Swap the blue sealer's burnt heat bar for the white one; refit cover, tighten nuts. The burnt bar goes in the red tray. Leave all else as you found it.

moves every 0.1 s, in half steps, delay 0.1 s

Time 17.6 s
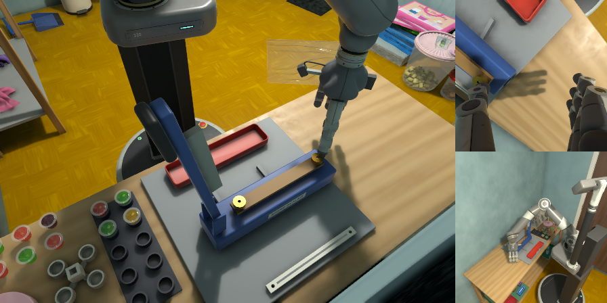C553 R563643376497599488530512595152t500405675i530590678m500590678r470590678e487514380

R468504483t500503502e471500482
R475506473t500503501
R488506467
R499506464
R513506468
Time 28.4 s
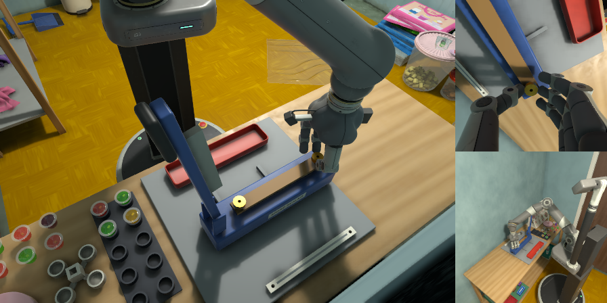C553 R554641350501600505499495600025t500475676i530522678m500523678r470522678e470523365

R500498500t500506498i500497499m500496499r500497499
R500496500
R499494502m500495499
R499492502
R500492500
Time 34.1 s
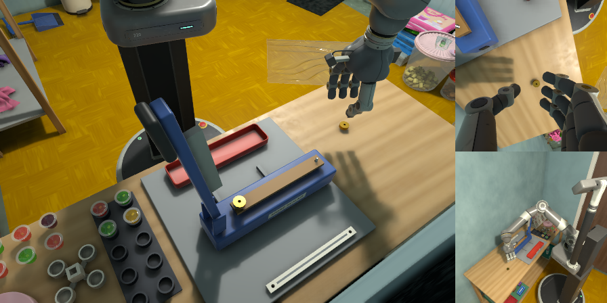C553 R576635387498600505490495599041t500467676i530530678m500531678r470530678e490520377

R420500436500506504500e439482481
R420500436500506504500e441484485
R418500438499504506500
R418500435499504506500
R420500436500504504500
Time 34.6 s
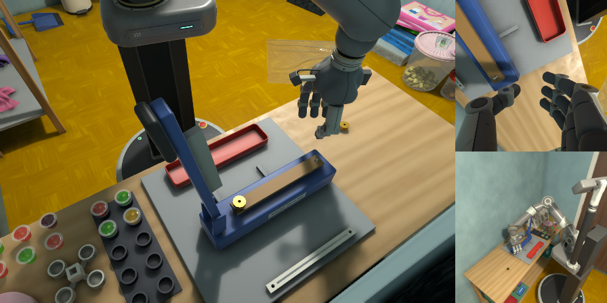C553 R553635370494600504495496600041t500467676i530530678m500531678r470530678e473515372

R420500436500504504500
R418500435500506504500
R417502437500506504500e448496493
R420500436500504504500e449498495
R420500436499504506500e454496498
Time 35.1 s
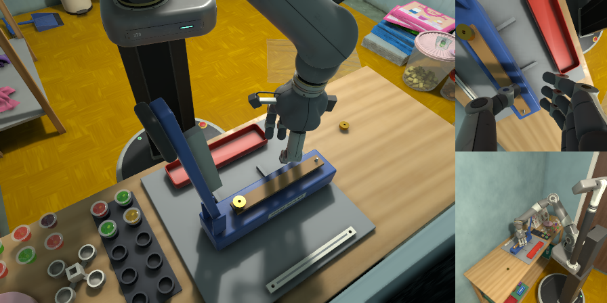C553 R533635354491600504500496600041t500467676i530530678m500531678r470530678e458511370

R422500436499504506500
R428500437500504504500
R440500437
R458500439
R475500442
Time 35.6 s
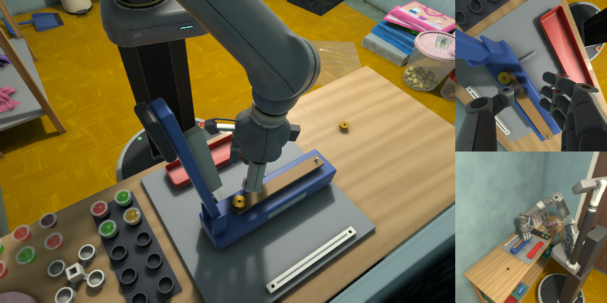C553 R511635334488599504503496600041t500467676i530530678m500531678r470530678e447512369

R489500449
R498500461
R501500472
R501500484
R500500493
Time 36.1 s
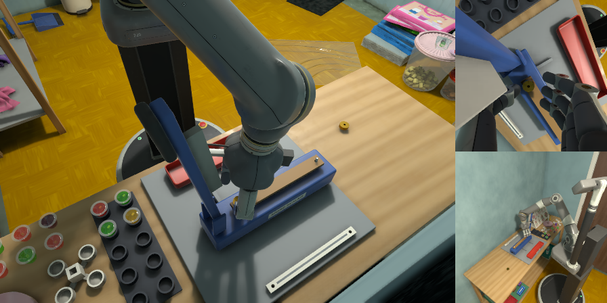C553 R507635322488599505503496600041t500467676i530530678m500531678r470530678e446515366

hold
hold
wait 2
R501516503
R501530503499502502500
R500530500
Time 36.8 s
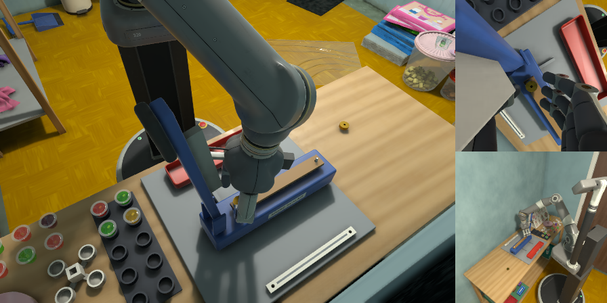C553 R507637321488599504503496600041t500467676i530530678m500531678r470530678e447516366

R500520500
R499510502498500499500
hold
hold
Rt500505500i500496500m500495500r500496500
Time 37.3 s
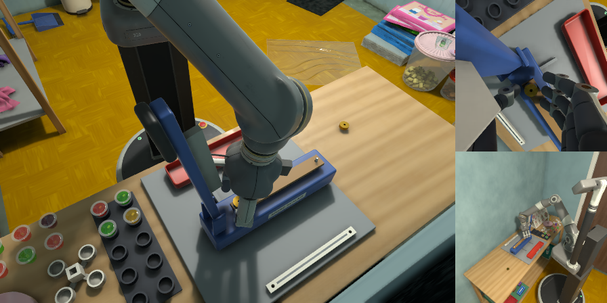C553 R507641321487599503504497600041t500467676i530530678m500531678r470530678e448518365

Rt500513500i500488500m500488500r500489500
Rt500503499i500499500m500498499r500499500
Rt500506498i500497499m500496498r500497499
Rt500508498i500496499m500496499r500496499
Rt500508498
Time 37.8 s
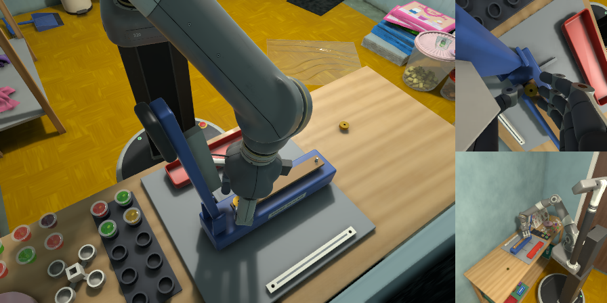C553 R507641321487599503504497600028t500474676i530525678m500524678r470525678e448518365

R500500500m500496500
R500500500m500496499
Rm500495499r500499500
R500498500
R500496500
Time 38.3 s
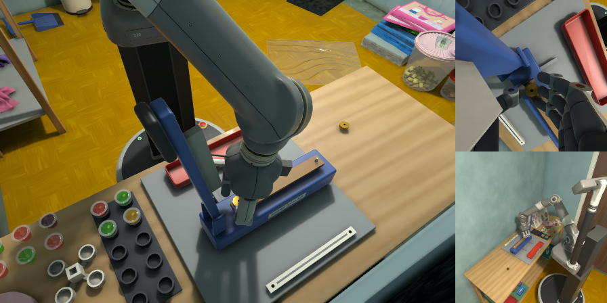C553 R507641321487599503504497600022t500477675i530520677m500523678r470520677e448518365

R500494500
R500494500r500499500
R500492500t500504499e494500499
R500490500m500494498
R500490500i500499500
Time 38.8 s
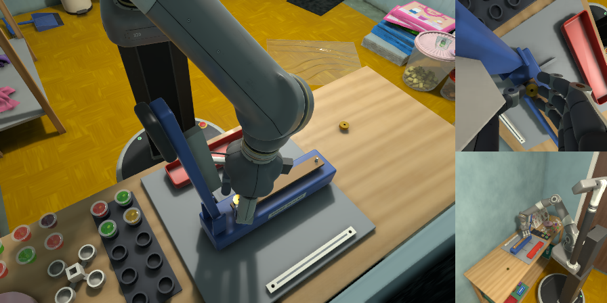C553 R507640321487599503504497600022t500478675i530520677m500523678r470519677e447518365

R500490500
R500494500
hold
hold
R499488516
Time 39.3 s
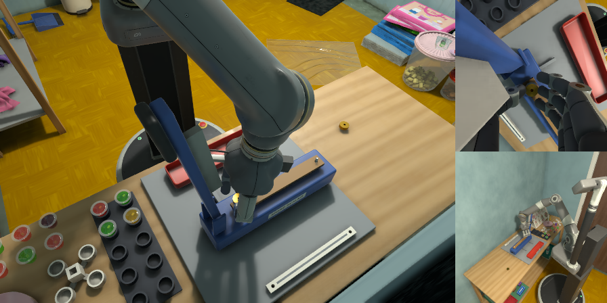C553 R507638321487599503504497600022t500478675i530519677m500523678r470519677e447517365

R502480534
R510482560
R521494576
R545500579
R568500577
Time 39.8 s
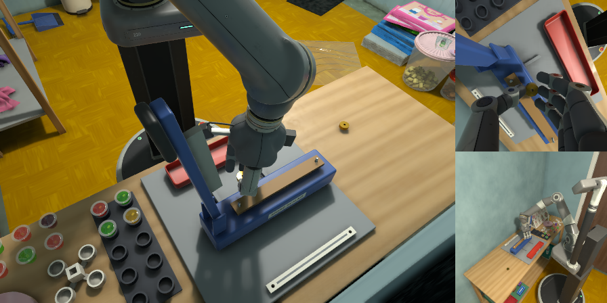C553 R511635335487599503504498600022t500478675i530519677m500523678r470519677e447511370

R579500574502498501500e546504502
R581500571503496499500
R580498568502496497500
R582498569500494496500
R581500571499492497500
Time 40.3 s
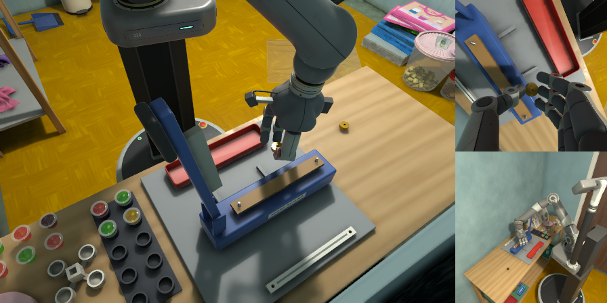C553 R532635355488599503501497600022t500478675i530519677m500523678r470519677e460511371

R582500569499492497500
R582498569500492496500e555514506
R579502570502492497500e553518505
R573518564502492497500e559526504
R565540554500492496500e558534501
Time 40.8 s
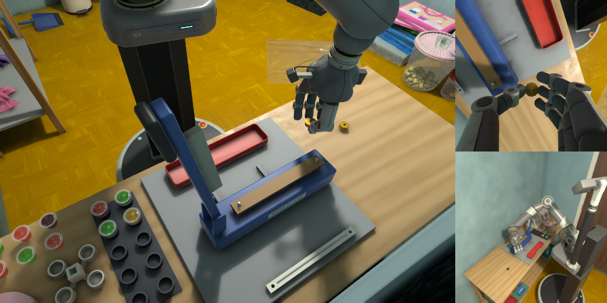C553 R552636372490599503494497600022t500478675i530519677m500523678r470519677e476514374

R538566533500494496500e545544492
R513584513500494496500e531550484
R502582501e522548480
R498572499e517540484
R497558501e515532491
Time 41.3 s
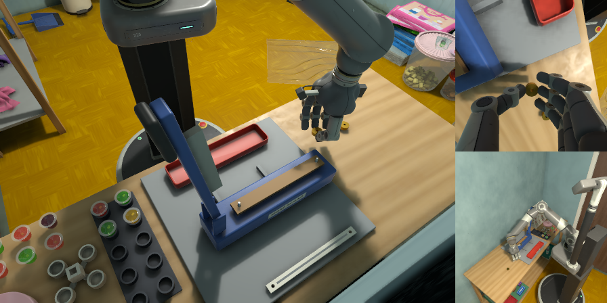C553 R562655380492600503489496599022t500478675i530519677m500523678r470519677e488526371

R500544500e511526493
R498530499e509522494
R498520499
R500508500
hold
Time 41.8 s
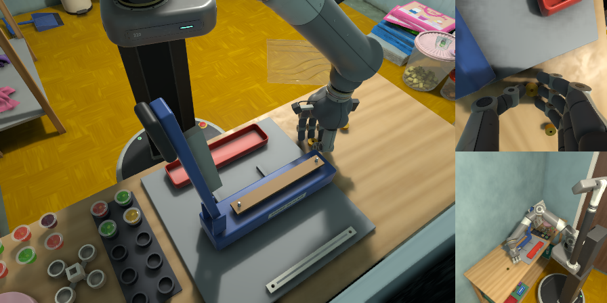C553 R562665380492600503489497599022t500478675i530519677m500523678r470519677e491533369

hold
Rm500493497
Rt500503500m500495498
Rt500501500m500498500
Rt500499500i500501500m500501501r500501500
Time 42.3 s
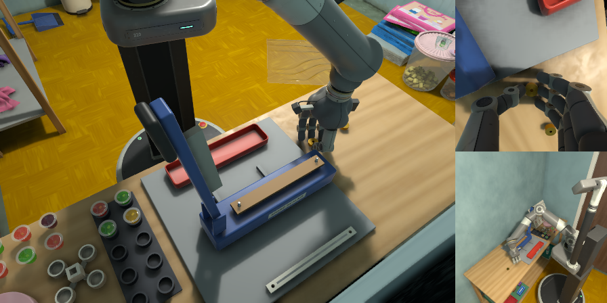C553 R562665380493600502488497599022t500477675i530519677m500523678r470519677e491533369

Rt500498499i500503500m500503500r500503500
Rt500497499i500504500m500503499r500504500
Rt500496500i500505500m500504500r500505500
Rt500491501i500510501m500508500r500510501
Rt500491501i500510501m500506500r500509501
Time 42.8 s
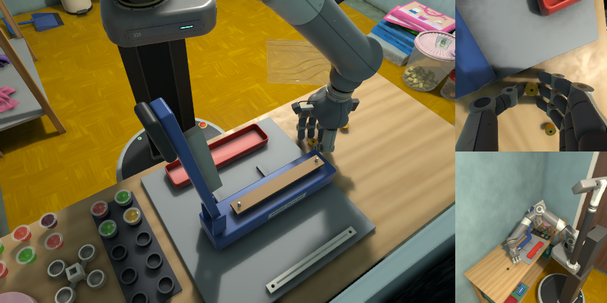C553 R562665380493600502488497599030t500474675i530523677m500527678r470523677e491533369

Rr500507501
hold
R500498500
R500486500r500501500
R500470500r500501500
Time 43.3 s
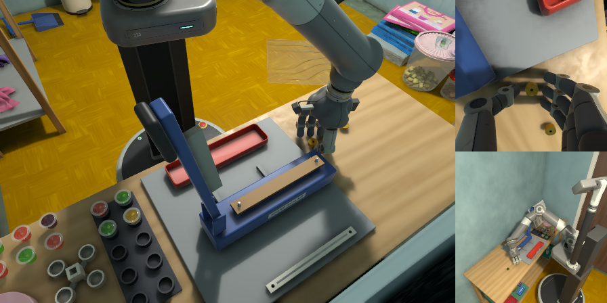C553 R562665380493600502488497599043t500466676i530532678m500532678r470531678e491533369

R498448499
R497428498500498500500
R493412493500492500500
R482406487501486498500e453446511
R461426464499480497500e434454499
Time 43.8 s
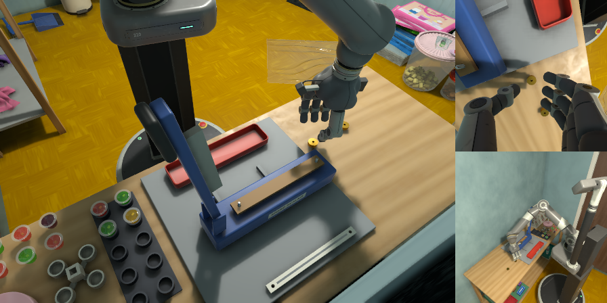C553 R561646379493600502484497599043t500466676i530532678m500532678r470532678e486523372

R438452441499478497500
R424476429502480497500
R421488426502480497500
R421492426501478498500
R421492426501478498500
